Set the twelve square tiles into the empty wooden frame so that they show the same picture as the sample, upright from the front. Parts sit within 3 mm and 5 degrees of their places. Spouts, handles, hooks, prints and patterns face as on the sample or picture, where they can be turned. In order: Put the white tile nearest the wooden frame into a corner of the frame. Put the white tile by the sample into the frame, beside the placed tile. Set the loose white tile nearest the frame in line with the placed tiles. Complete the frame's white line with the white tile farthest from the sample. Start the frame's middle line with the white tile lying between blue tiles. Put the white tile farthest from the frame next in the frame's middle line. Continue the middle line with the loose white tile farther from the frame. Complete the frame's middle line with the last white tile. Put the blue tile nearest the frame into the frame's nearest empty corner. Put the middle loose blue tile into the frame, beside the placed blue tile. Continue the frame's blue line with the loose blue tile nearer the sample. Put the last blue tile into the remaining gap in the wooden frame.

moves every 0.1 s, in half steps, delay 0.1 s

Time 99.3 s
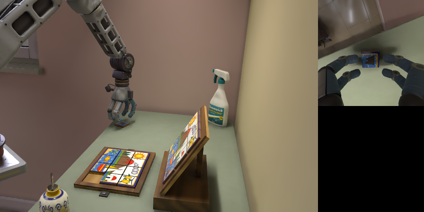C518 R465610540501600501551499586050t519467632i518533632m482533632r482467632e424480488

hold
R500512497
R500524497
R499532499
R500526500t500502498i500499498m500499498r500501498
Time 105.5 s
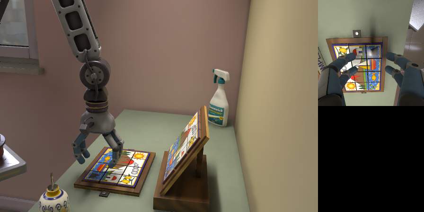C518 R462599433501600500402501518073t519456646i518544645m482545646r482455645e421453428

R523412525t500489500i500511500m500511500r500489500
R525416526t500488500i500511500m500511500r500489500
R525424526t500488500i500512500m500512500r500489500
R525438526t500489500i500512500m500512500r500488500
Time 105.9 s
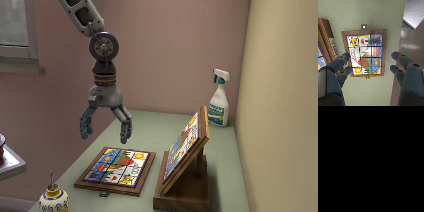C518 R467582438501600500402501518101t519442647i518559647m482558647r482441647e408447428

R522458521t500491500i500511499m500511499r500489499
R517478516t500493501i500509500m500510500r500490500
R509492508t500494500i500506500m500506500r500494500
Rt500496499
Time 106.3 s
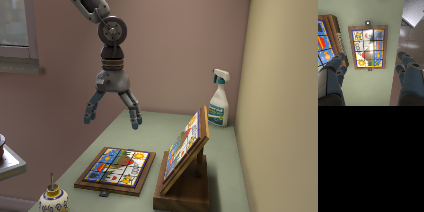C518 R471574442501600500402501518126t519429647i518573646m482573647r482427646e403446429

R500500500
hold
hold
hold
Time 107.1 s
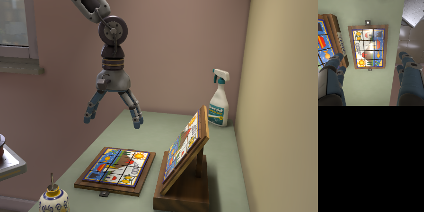C518 R471574442501600500402501518126t519427646i518574647m482574647r482426647e404446429

hold
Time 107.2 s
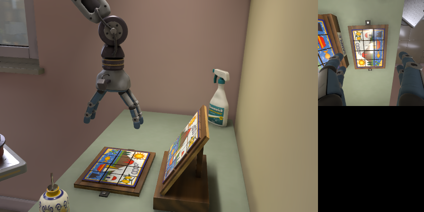C518 R471574442501600500402501518126t519427646i518574647m482574647r482426647e404446429

hold
hold
hold
hold
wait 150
done
